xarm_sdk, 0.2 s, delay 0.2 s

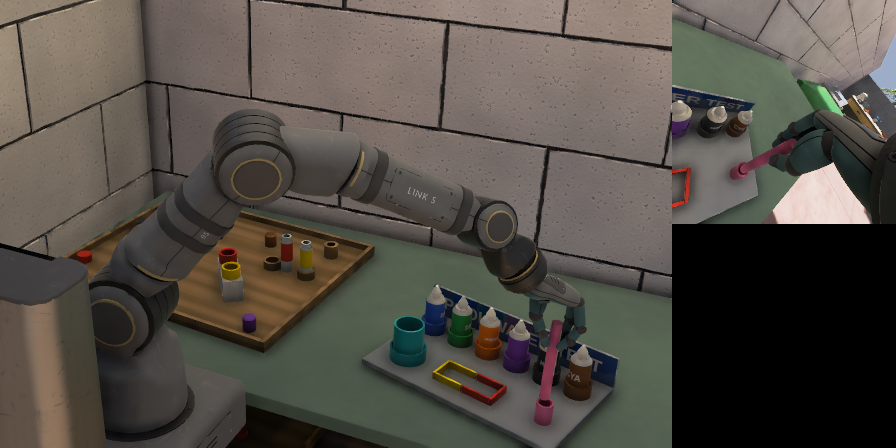R 351 -480 1009, 3 -2 -100, 44 -90 4, 7, tips 13 30 104, 20 50 106, 5 49 105. Base. Camera -744 -634 1692, 82 36 -44, 41 -91 2
arm.set_servo_cartesian([350.7, -479.9, 1009.4, 178.0, -1.0, 26.3])
arm.set_gripper_position(70)
arm.move_thumb(12.7, 30.3, 104.3)
arm.move_index(19.8, 50.3, 105.9)
arm.move_middle(4.7, 48.6, 105.4)
base.move(0.0, 0.0, 0.0)

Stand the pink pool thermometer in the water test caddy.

arm.set_servo_cartesian([351.0, -480.9, 996.7, 177.6, -1.3, 26.4])
arm.set_gripper_position(0)
arm.move_thumb(12.7, 39.3, 101.3)
arm.move_index(18.8, 42.3, 101.9)
arm.move_middle(5.7, 45.6, 103.4)
base.move(-0.1, 0.1, 0.0)
